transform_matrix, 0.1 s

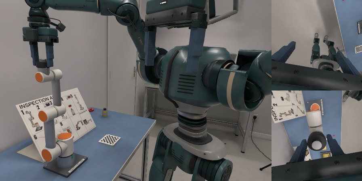R 535 -258 1281, 0 0 -100, -64 77 0, 53. L 351 193 1322, 0 0 -100, 0 -100 0, 110. Base. Camera 593 444 1348, -54 -81 -25, -84 55 4
right matrix: -0.772 -0.636 0.002 0.535 -0.636 0.772 -0.002 -0.258 -0.001 -0.003 -1.000 1.281; gripper: 0.053
left matrix: 1.000 0.000 0.001 0.351 0.000 -1.000 -0.001 0.193 0.001 0.001 -1.000 1.322; gripper: 0.110
base: 0.000 0.000 0.000

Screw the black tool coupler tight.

right matrix: -0.376 -0.927 0.003 0.535 -0.927 0.376 -0.001 -0.258 0.000 -0.004 -1.000 1.281
left matrix: 1.000 0.000 0.002 0.350 0.000 -1.000 0.000 0.193 0.002 0.000 -1.000 1.322
